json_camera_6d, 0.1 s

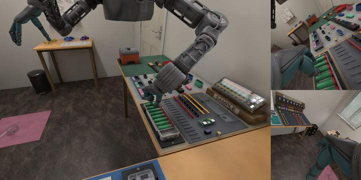R -456 -223 580, 0 85 53, -69 39 -61, 96, tips 15 -12 123, 21 106 124, 4 106 125, -13 107 122. L 84 69 608, 0 85 53, 41 49 -77, 6, tips 15 -33 123, 16 -64 125, 6 -44 70, -10 -41 62. Base. Camera 431, 0 -85 -53
{"right": {"position": [-0.456, -0.223, 0.580], "rotation": [0.726, 0.363, -0.584, -0.688, 0.388, -0.614], "gripper": 0.096, "thumb": [0.015, -0.012, 0.123], "index": [0.021, 0.106, 0.124], "middle": [0.004, 0.106, 0.125], "ring": [-0.013, 0.107, 0.122]}, "left": {"position": [0.084, 0.069, 0.608], "rotation": [0.914, -0.212, 0.347, 0.406, 0.485, -0.774], "gripper": 0.006, "thumb": [0.015, -0.033, 0.123], "index": [0.016, -0.064, 0.125], "middle": [0.006, -0.044, 0.070], "ring": [-0.010, -0.041, 0.062]}, "base": [0.000, 0.000, 0.000]}

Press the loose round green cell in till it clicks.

{"right": {"position": [-0.456, -0.223, 0.581], "rotation": [0.726, 0.364, -0.583, -0.688, 0.388, -0.613], "gripper": 0.096, "thumb": [0.015, -0.012, 0.123], "index": [0.021, 0.106, 0.124], "middle": [0.004, 0.106, 0.125], "ring": [-0.013, 0.107, 0.122]}, "left": {"position": [0.073, 0.060, 0.616], "rotation": [0.689, -0.381, 0.617, 0.725, 0.365, -0.584], "gripper": 0.029, "thumb": [0.015, -0.017, 0.124], "index": [0.015, -0.078, 0.126], "middle": [0.006, -0.044, 0.073], "ring": [-0.010, -0.040, 0.065]}, "base": [0.000, 0.000, 0.000]}
